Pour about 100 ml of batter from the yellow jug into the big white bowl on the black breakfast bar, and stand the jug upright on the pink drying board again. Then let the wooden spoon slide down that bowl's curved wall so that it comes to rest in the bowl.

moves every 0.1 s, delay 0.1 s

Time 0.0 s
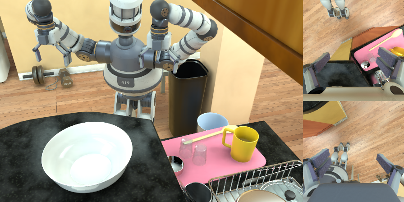C537 R400647512500600500403500523120e372617567 L509643491500600500597500478120e558617525

hold
L501500499500499501500
L503501498500498502500
L508502496499494504500
L513503494499491505500
L519503491499487508500e522515502
L524504487499483511500e527520502
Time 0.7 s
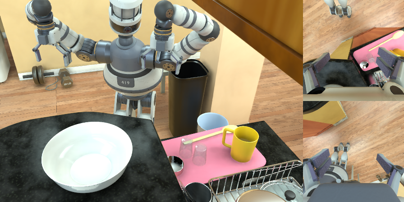C537 R400647512500600500403500523120e372617567 L511644490496600499599504484120e561618526

L529506484499479514500e532526503
L533507482500476516500e533533502
L535508481501474518500e533539501
L536508480501474519500e530540502
L536508480502474519500e527537507
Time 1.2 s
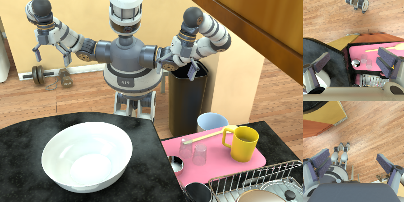C537 R400647512500600500403500523120e372617567 L525647482473596493594528519120e576632527

L536509480503474519500e523535508
L536509480504474519500e520532510
L536509480504475520500
L536510481505475520500
L535511481505476520500
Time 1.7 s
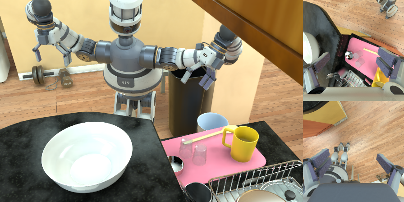C537 R400647512500600500403500523120e372617567 L543651472448584481564552557120e587648531

L535512481506476521500
L536513482507477521500
L537514483507477522500
L537515483507477522500
L537516484508478522500
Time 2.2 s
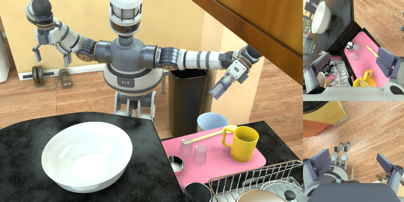C537 R400647512500600500403500523120e372617567 L560657463432565466516559579120e593659537

L537517485509478523500
L537519487509479523500
L538520488509480524500
L538522489510481524500
L537522490510481524500
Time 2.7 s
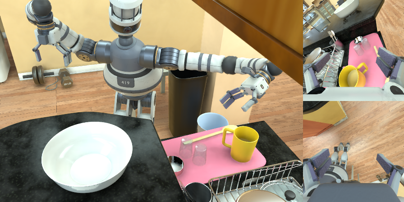C537 R400647512500600500403500523120e372617567 L578665456426543448466542584120e595667543

L535522492509482523500
L532521495508485521500
L526518497507488517500
L521515498506490514500
L515511499504493510500
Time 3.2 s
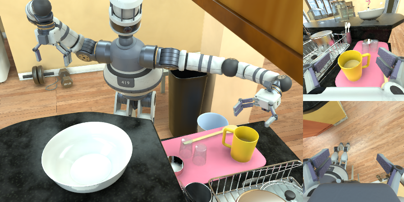C537 R400647512500600500403500523120e372617567 L594675453429525434434511575120e596672545

L510508500503495507500
L505504500
hold
hold
L499501499500500500500
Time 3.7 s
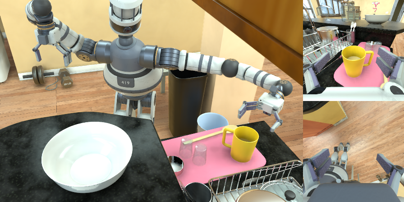C537 R400647512500600500403500523120e372617567 L599679453432521430428500570120e596673546

L498503499
L497508498
L496516496
L494524494
L491531491
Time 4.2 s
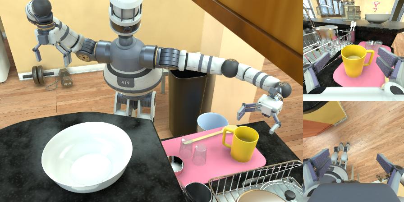C537 R400647512500600500403500523120e372617567 L598682452432521430428500570120e596673546

L488535488
L486531486
L485523485
L488513487
L491506490
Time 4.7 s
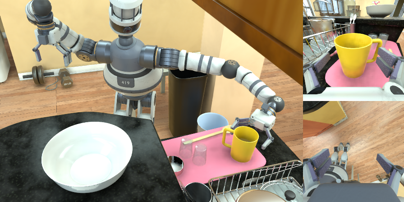C537 R400647512500600500403500523120e372617567 L592696446432520430428500570120e595673543

hold
hold
hold
L500500500500500500460
L500500500500500500460
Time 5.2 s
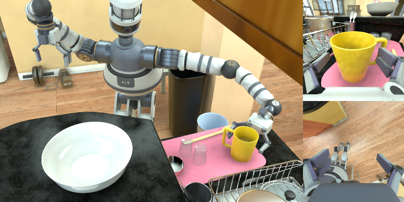C537 R400647512500600500403500523120e372617567 L589697444432521430428500570120e595672541

L500500500500500500460
hold
hold
L500500500500500500460
L500500500500500500460
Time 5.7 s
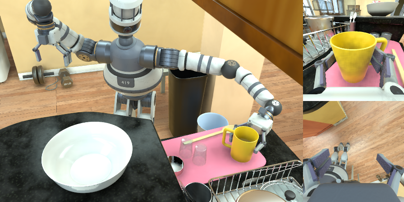C537 R400647512500600500403500523120e372617567 L589697444432521430428500570084e595672541

L500500500500500500490
L500500500500500500490
L500500500500500500490
hold
hold
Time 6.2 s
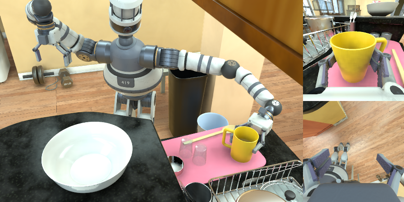C537 R400647512500600500403500523120e372617567 L589697444432521430428500570083e595672541

hold
hold
L500497500
L500493500
L499485500
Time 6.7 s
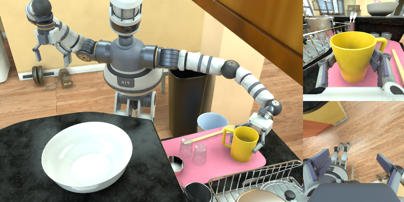C537 R400647512500600500403500523120e372617567 L589697444432521430428500570083e595672541

L497477499
L493468499
L489462498
L481456496
L474453494
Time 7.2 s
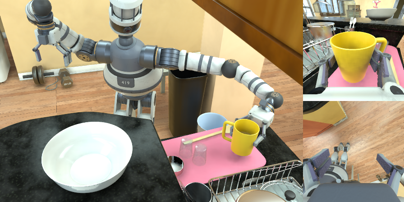C537 R400647512500600500403500523120e372617567 L587686443432521430428500569083e596672544

L467453492499501501500
L462455491
L457460490
L454463490500501500500
L452467489
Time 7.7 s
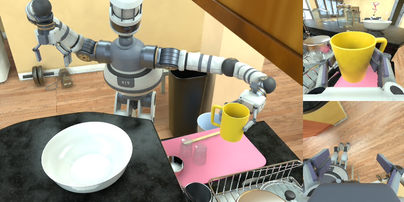C537 R400647512500600500403500523120e372617567 L571665439432521430428500570083e595670543

L451468488
L449472488499501501500
L447474487
L446477487
L446479487500501500500
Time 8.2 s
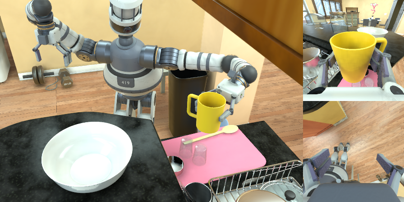C537 R400647512500600500403500523120e372617567 L547650433431521431429500571083e593662536

L446482487e485480477
L445483486500501501500
L444485486502501502500
L444486486503501504500
L444488486506500505500
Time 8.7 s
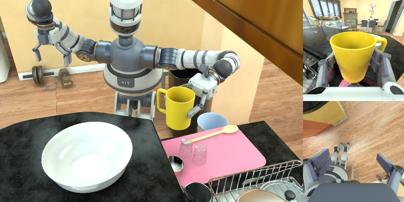C537 R400647512500600500403500523120e372617567 L521641427429521432431499572083e585651525

L444490486507500507500
L443492486509500509500
L443494486510500510500
L444495485511500511500e460480478
L444496485512500512500e456480480
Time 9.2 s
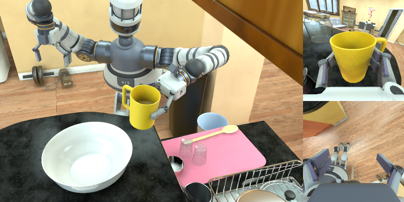C537 R400647512500600500403500523120e372617567 L493636420426520436433481571083e569640514

L444497484512500512500e452482481
L444500484512499511500e450487482
L446500485510499510500e449491483
L447503486510499509500e448496485
L453505487507499507500e452501487
